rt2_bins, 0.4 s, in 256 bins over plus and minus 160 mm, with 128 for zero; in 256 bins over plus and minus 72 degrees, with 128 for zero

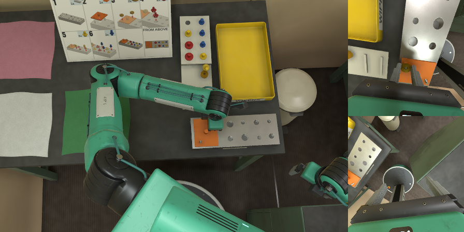R 398 -215 1094, 0 0 -100, 0 -100 0, 110. L 438 144 924, 0 0 -100, -81 -58 0, 27. Base. Camera 88 72 2221, 21 15 -97, 57 -82 0

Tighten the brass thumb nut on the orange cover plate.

0 128 128 128 128 128 128 0 128 128 128 128 128 99 205 128 128 128
